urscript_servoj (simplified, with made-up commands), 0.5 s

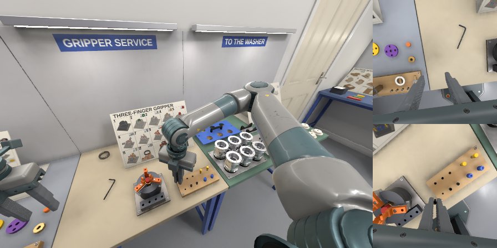R joints 98 36 -101 135 -90 81 -37, 422 -130 92, 0 0 -100, -70 -72 0, 8. L joints 104 61 -95 129 -81 91 -111, 460 295 162, 0 0 -100, 0 -100 0, 54. Torso joints 661. Base. Camera 135 -36 585, 75 -34 -57, -41 -91 0
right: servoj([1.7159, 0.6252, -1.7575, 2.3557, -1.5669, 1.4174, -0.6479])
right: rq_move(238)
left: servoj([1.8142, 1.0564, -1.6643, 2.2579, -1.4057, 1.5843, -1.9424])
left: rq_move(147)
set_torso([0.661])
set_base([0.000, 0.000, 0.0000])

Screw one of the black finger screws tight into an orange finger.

right: servoj([1.7518, 0.4418, -1.6856, 2.1698, -1.4622, 1.4475, -1.1598])
right: rq_move(255)
left: servoj([1.8098, 1.0570, -1.6667, 2.2603, -1.4112, 1.5802, -1.9410])
set_torso([0.664])
set_base([0.000, 0.000, 0.0001])
